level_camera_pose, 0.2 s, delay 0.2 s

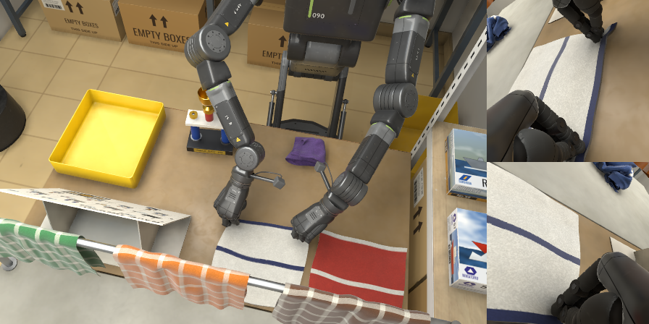R -14 1156 535, -1 100 -2, -51 -2 -86, 0, tips 14 47 123, 24 46 124, 5 49 125, -10 41 57, -22 41 52. L 177 1156 500, -2 100 -1, 89 2 46, 0, tips 16 -49 124, 25 -47 125, 6 -48 125, -10 -40 59, -21 -40 53. Base. Camera 1173, 1 84 54, 100 -1 0
R496789384499600498449498414000t500500500i500500500m500500500r500500500l500500500 L544789375498600499589502546000t500500500i500500500m500500500r500500500l500500500 B500500500

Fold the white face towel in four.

R496784384499600498449498414000t504530484i495488494m499485491r499501499l500501499 L545784376499600499589502546001t504470484i493515493m498516490r499498497l500498498
